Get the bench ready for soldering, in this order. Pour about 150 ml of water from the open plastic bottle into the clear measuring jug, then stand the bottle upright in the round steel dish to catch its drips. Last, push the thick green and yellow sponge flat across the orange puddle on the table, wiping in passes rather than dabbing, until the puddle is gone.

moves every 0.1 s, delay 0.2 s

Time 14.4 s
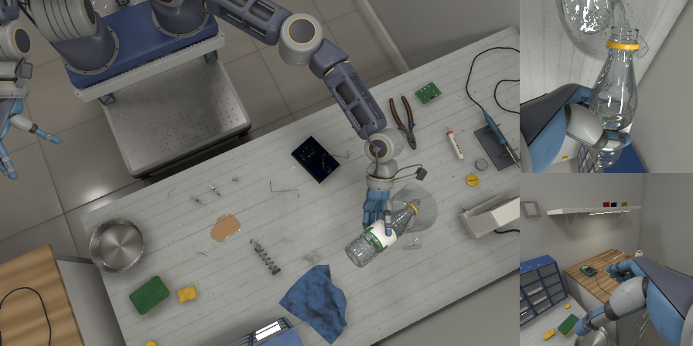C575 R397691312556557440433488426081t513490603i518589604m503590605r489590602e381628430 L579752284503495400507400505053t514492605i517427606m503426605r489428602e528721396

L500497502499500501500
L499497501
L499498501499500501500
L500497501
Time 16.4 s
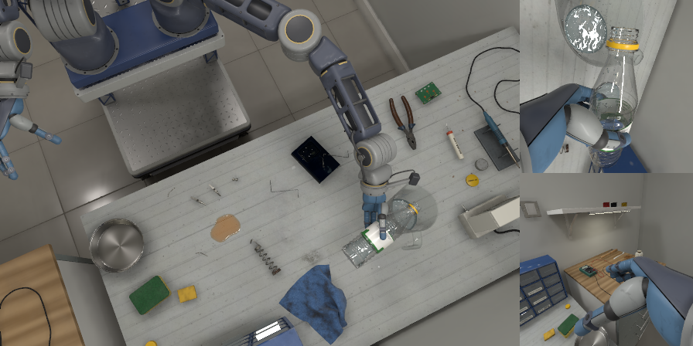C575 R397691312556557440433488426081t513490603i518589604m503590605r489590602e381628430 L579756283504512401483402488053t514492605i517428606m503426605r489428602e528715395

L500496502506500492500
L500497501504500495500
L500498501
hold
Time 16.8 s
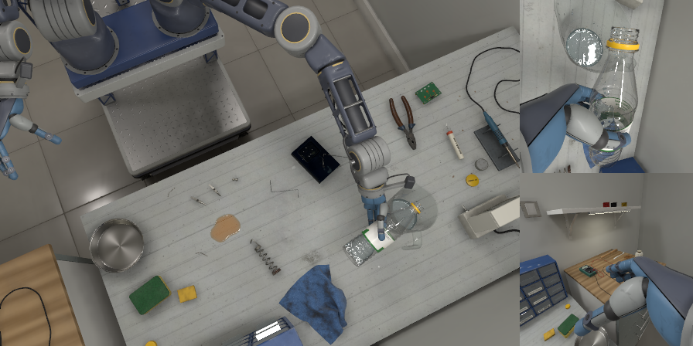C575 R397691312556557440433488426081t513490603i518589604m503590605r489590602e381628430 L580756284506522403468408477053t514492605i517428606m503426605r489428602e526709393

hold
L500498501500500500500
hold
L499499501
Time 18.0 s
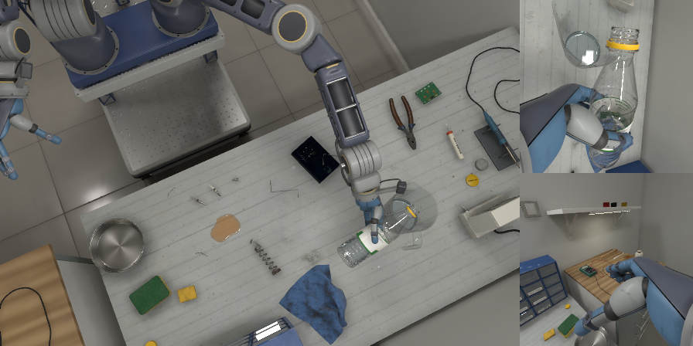C575 R397691312556557440433488426081t513490603i518589604m503590605r489590602e381628430 L575755282504526404459413475053t514492605i517428606m503426605r489428602e525705392

L468493490507509485500
L468494491507509486500e482473486
L468494491506508486500e480475485
L468494492506508486500
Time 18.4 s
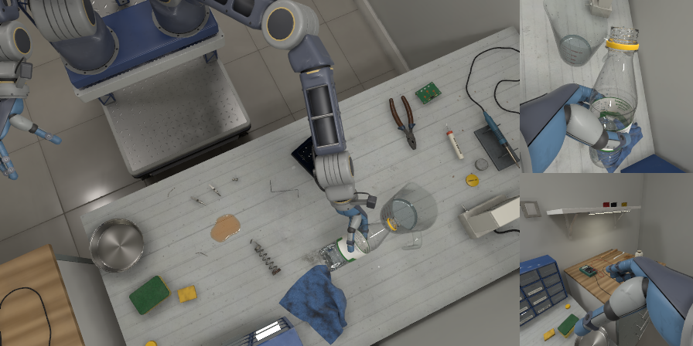C575 R397691312556557440433488426081t513490603i518589604m503590605r489590602e381628430 L561753277498536407438426473053t514492605i517428606m503426605r489428602e520695388

L467495493506508486500
L466494493506508485500
L465495494505508485500
L464495494505509485500
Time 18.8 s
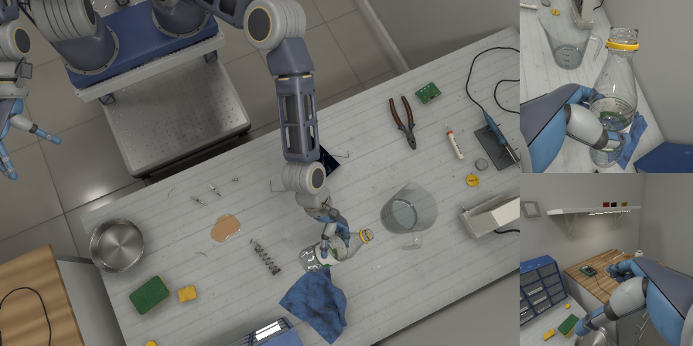C575 R397691312556557440433488426081t513490603i518589604m503590605r489590602e381628430 L547752273496545411421444476053t514492605i517428606m503426605r489428602e511685382

L461495495504509485500
L458495496503509485500e482488492
L455495496502510486500e485491493
L453496497501510487500
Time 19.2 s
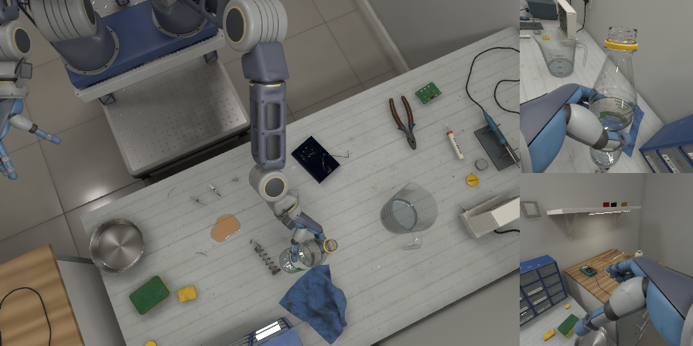C575 R397691312556557440433488426081t513490603i518589604m503590605r489590602e381628430 L530750270495553415407466484053t514492605i517428606m503426605r489428602e501677377

L450498499501511488500
L449498500500511489500
L449500501500511491500
L449500502500511492500
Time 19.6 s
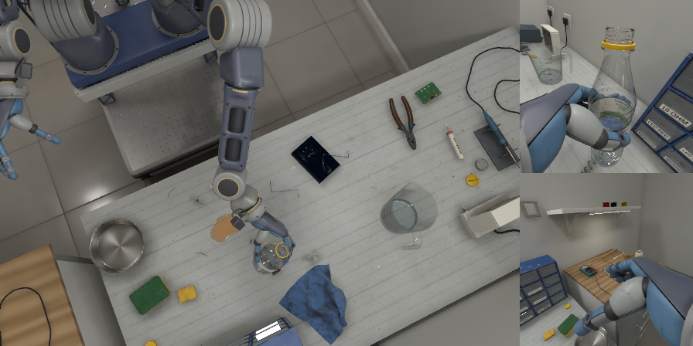C575 R397691312556557440433488426081t513490603i518589604m503590605r489590602e381628430 L509749269492555417401486499053t514492605i517428606m503426605r489428602e494673374

L448501503499511494500
L448502504499511496500
L449503506499510497500e489500494
L449503506500510498500e490501494
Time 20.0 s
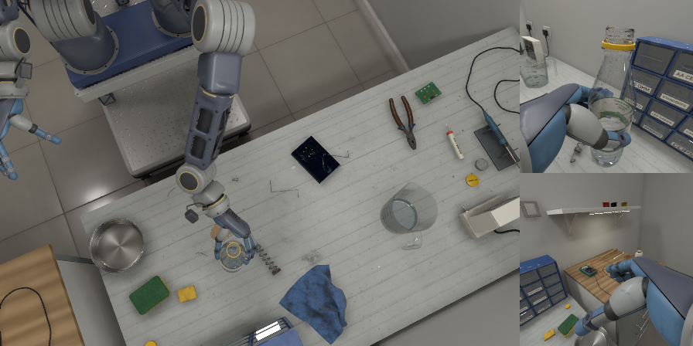C575 R397691312556557440433488426081t513490603i518589604m503590605r489590602e381628430 L486750270485556418401497516053t514492605i517428606m503426605r489428602e486671370

L449503506500511499500
L449502507500511499500
L449502508500511499500
L449502507500511500500
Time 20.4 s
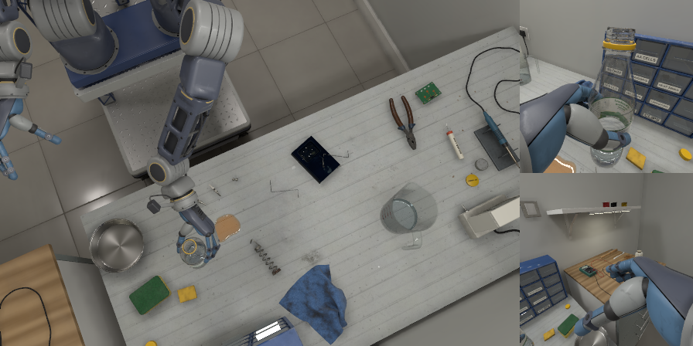C575 R397691312556557440433488426081t513490603i518589604m503590605r489590602e381628429 L463752272473556422405500532053t514492605i517428606m503426605r489428602e481671368

L450501507500511501500
L450500507500511500500
L450500508500511500500
L449500509500511500500e486505493
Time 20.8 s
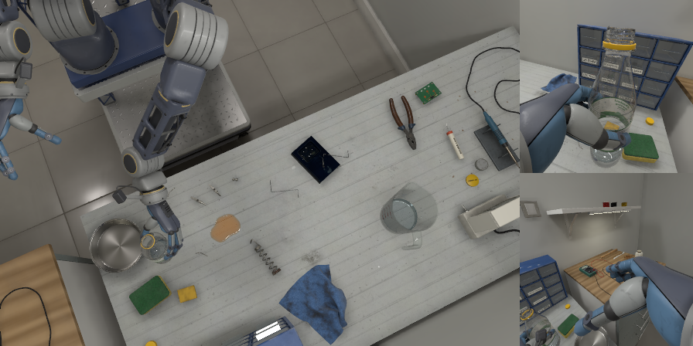C575 R397691312556557440433488426081t513490603i518589604m503590605r489590602e381628429 L440753275461556427412500547053t514492605i517428606m503426605r489428602e474671365

L449500509500512500500
L451501509500511501500
L457504509499510500500
L465509508499508500500
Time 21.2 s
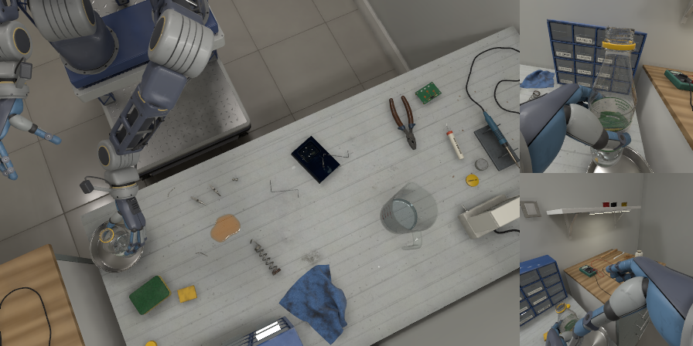C575 R397691312556557440433488426081t513490603i518589604m503590605r489590602e381628429 L417754279449556435421500562053t514492605i517428606m503426605r489428602e467672362

L477513506500505500500
L486515504500503500500
L494512502
L499508501
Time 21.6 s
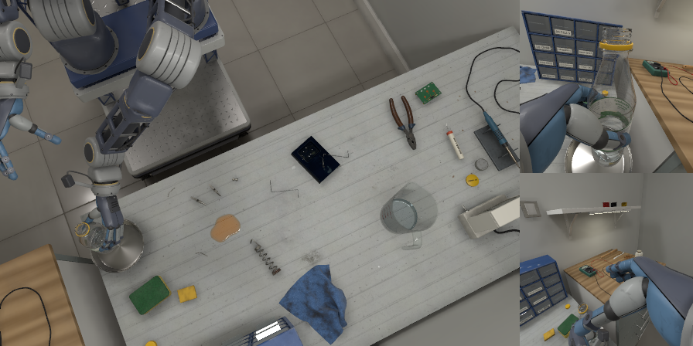C575 R397691312556557440433488426081t513490603i518589604m503590605r489590602e381628429 L403759281442556440428500570053t514492605i517428606m503426605r489428602e461676358

L501504501
hold
L500499501
hold
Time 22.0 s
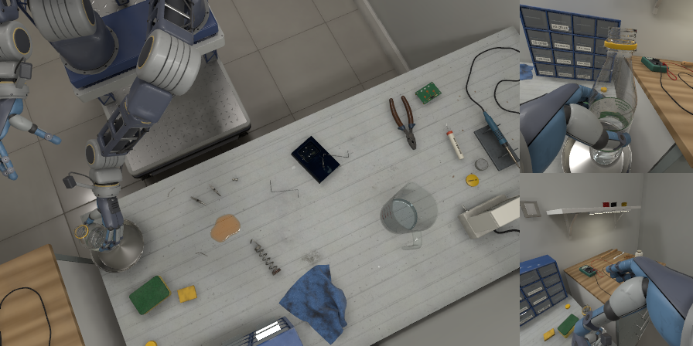C575 R397691312556557440433488426081t513490603i518589604m503590605r489590602e381628429 L402762282442556441429500570053t514492605i517428606m503426605r489428602e460680357

hold
hold
hold
L501499501
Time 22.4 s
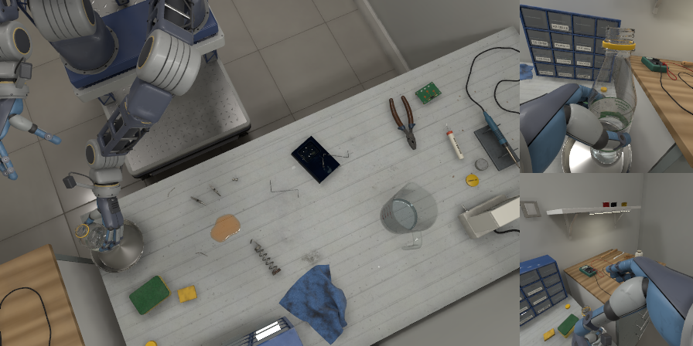C575 R397691312556557440433488426081t513490603i518589604m503590605r489590602e381628429 L402762282442556441429500570053t514492605i517428606m503426605r489428602e460680357

hold
hold
Lt499484498i500509499
hold
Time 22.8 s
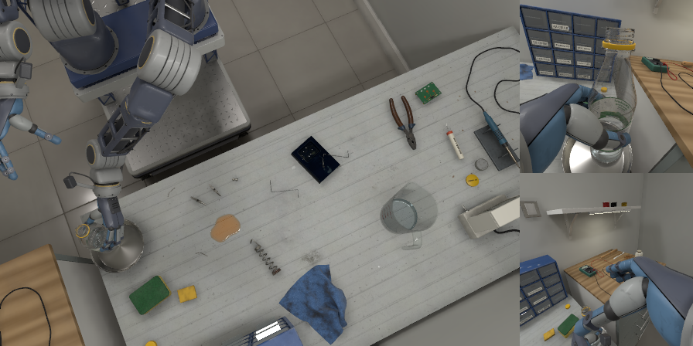C575 R397691312556557440433488426081t513490603i518589604m503590605r489590602e381628429 L403762282442556441429500570053t514492605i517428606m503426605r489428602e460680357

hold
hold
hold
hold
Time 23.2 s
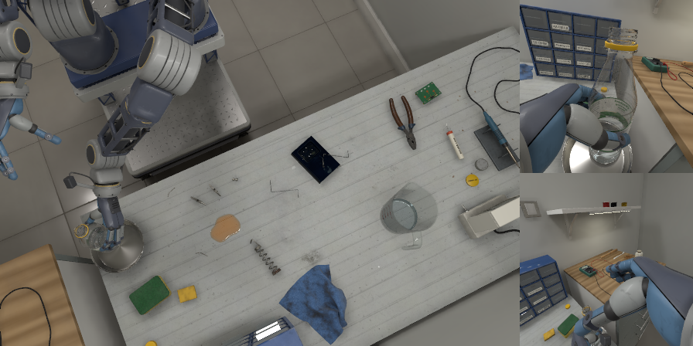C575 R397691312556557440433488426081t513490603i518589604m503590605r489590602e381628429 L403762282442556441429500570053t513492605i517428605m503426605r489428602e460680357

hold
Lt501484498
hold
hold
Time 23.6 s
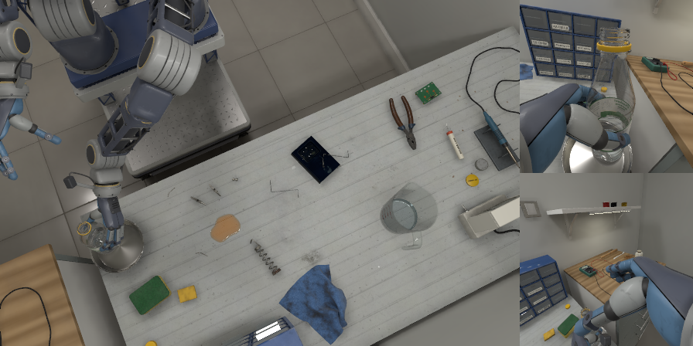C575 R397691312556557440433488426081t513490603i518589604m503590605r489590602e381628429 L403762282442556441429500570053t513492605i517428605m503426605r489428602e460680357

L500502501501500499500
L500506501
L500512501502500498500
L501518500502500497500
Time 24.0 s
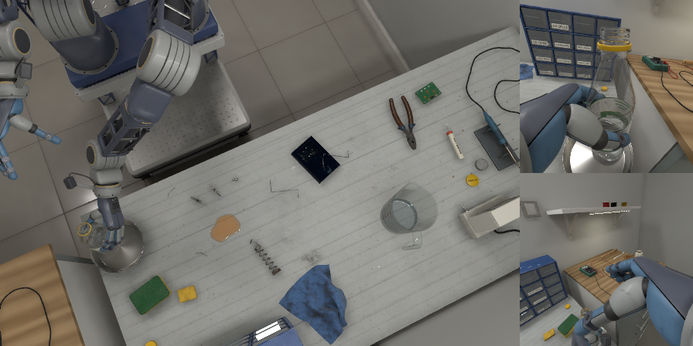C575 R397691312556557440433488426081t513490603i518589604m503590605r489590602e381628429 L403763282442557441429500570053t513492604i517428605m503426605r489428602e460680357

L501518500502500498500
L500515501
L500510501
L500505501
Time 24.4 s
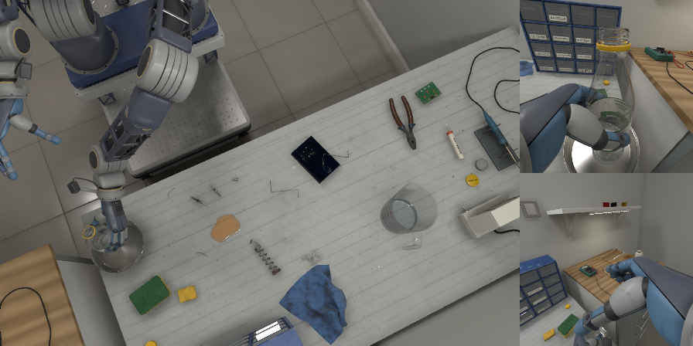C575 R397691312556557440433488426081t513490603i518589604m503590605r489590602e381628429 L403771281444560443429500570053t513492604i517428605m503426605r489428602e459684355

L500502501t502484499
hold
hold
hold
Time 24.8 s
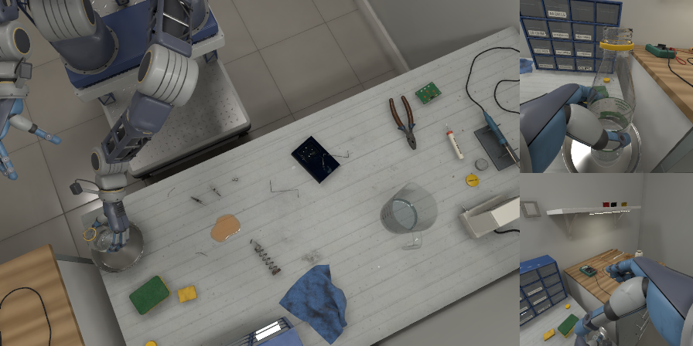C575 R397691312556557440433488426081t513490603i518589604m503590605r489590602e381628429 L403774281444560443429500570053t514492605i517428605m503426605r489428602e458687354

hold
hold
hold
hold
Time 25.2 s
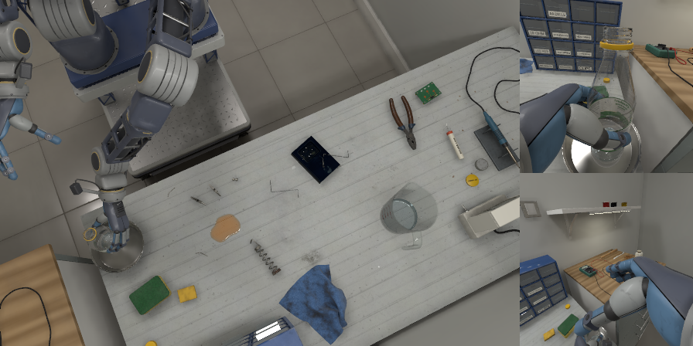C575 R397691312556557440433488426081t513490603i518589604m503590605r489590602e381628429 L403774281444560443429500570053t514492605i517428605m503426605r489429602e458687354

hold
Lt500485498
Lt500493500i500504500m500503500r500501500
Lt500501500i500499500m500499500r500499500
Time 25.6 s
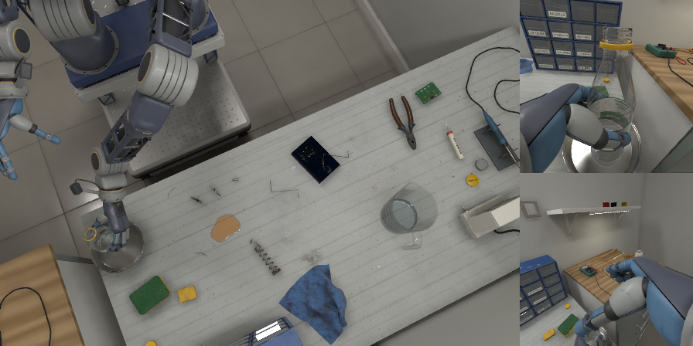C575 R397691312556557440433488426081t513490603i518589604m503590605r489590602e381628429 L403774281444560443429500570053t514492605i517428605m503426605r489429602e458687354

Lt500502500i500497500m500497500r500497500
L500498501t500504500i500496500m500495500r500495500
Lt500512500i500489500m500488500r500488500
Lt499518498i500484499m500487500r500485500
